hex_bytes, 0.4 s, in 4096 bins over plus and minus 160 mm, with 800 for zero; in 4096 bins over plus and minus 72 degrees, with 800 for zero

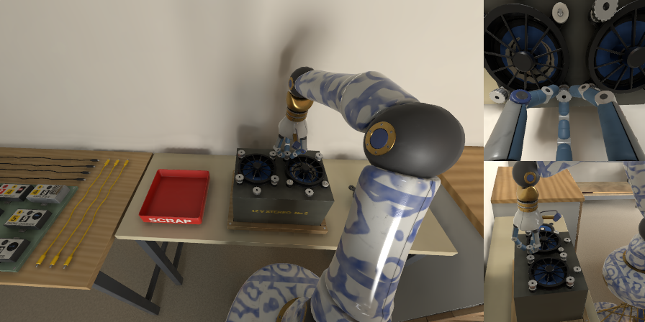R 156 497 509, -1 100 0, -82 -1 57, 19, tips 0 -18 146, 14 9 146, -16 8 146. Base. Camera 711, 0 73 69, 100 0 0

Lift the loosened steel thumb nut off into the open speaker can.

7FD7FC80780380024AF888008008008047F27F980480E7F4800800800
